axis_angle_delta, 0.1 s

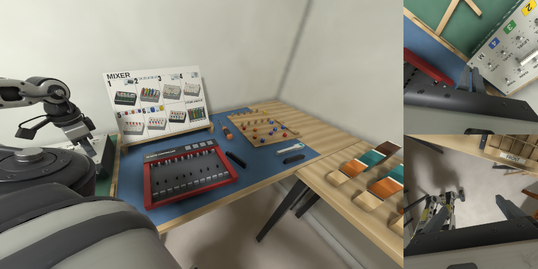R 294 -406 248, 0 0 -100, 0 -100 0, 110. L 115 553 135, 0 0 -100, 0 100 0, 8. Base. Head 40 37. Camera 106 56 457, 61 51 -61, 64 -77 0

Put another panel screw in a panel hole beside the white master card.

right position: 0.0 0.0 0.0
left position: -0.1 0.3 -1.1; rotation: 0.29 0.52 0.80 0.6; gripper: 0.0
base: 0.0 0.0 0.0
